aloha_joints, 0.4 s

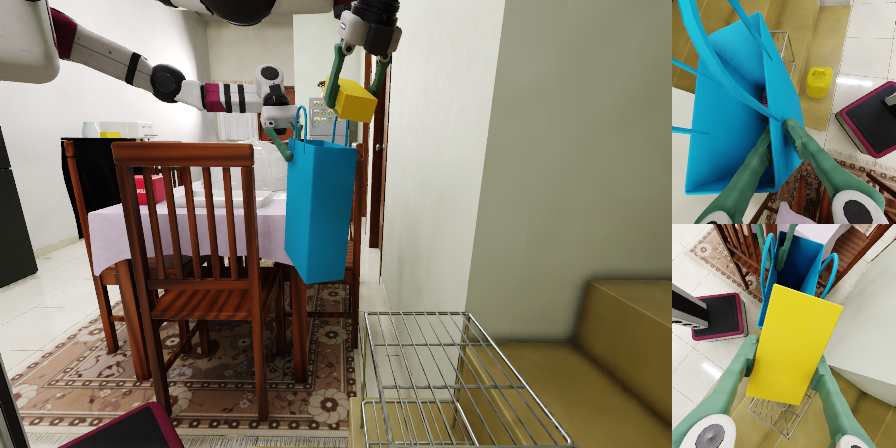R joints 36 61 64 -96 106 -70, 470 -371 732, 14 48 -87, 92 -38 -6, 59. L joints 65 -13 32 -143 82 -84, 488 -174 631, -12 -57 -81, -95 31 -8, 2. Torso joints 815. Camera 51 -762 663, 68 69 -26, 71 -70 1
[1.127, -0.227, 0.551, -2.487, 1.431, -1.474, 0.02, 0.624, 1.070, 1.122, -1.670, 1.851, -1.219, 0.59, 0.815]

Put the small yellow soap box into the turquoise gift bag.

[1.110, -0.228, 0.584, -2.487, 1.441, -1.470, 0.00, 0.701, 0.902, 1.230, -1.827, 1.871, -1.058, 0.46, 0.815]
